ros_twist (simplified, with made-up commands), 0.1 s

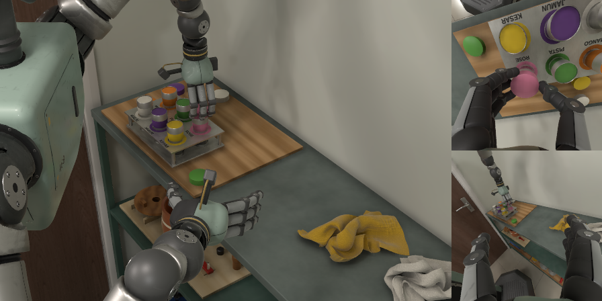R 386 -43 317, 15 94 -30, 97 -19 -13, 126, tips 0 -75 145, 23 74 147, 0 74 147, -23 74 147. L 299 554 125, 0 -2 -100, -35 94 -2, 43, tips 0 28 144, 23 -21 145, 0 -33 147, -23 -25 146. Base. Camera 481 -1030 1122, -6 81 -58, 100 6 -2

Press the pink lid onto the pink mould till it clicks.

right_twist: {linear: {x: 0.000, y: 0.000, z: 0.000}, angular: {x: 0.00, y: 0.00, z: 0.00}}
right_gripper: {position: 0.126}
right_thumb: {thumb_x: 0.000, thumb_y: 0.000, thumb_z: 0.000}
right_index: {index_x: 0.000, index_y: 0.000, index_z: 0.000}
right_middle: {middle_x: 0.000, middle_y: 0.000, middle_z: 0.000}
right_ring: {ring_x: 0.000, ring_y: 0.000, ring_z: 0.000}
left_twist: {linear: {x: -0.001, y: -0.003, z: -0.022}, angular: {x: 0.00, y: 0.00, z: 0.00}}
left_gripper: {position: 0.028}
left_thumb: {thumb_x: 0.000, thumb_y: 0.000, thumb_z: 0.000}
left_index: {index_x: 0.000, index_y: 0.000, index_z: 0.000}
left_middle: {middle_x: 0.000, middle_y: 0.000, middle_z: 0.000}
left_ring: {ring_x: 0.000, ring_y: 0.000, ring_z: 0.000}
cmd_vel: {linear: {x: 0.000, y: 0.000}, angular: {z: 0.00}}
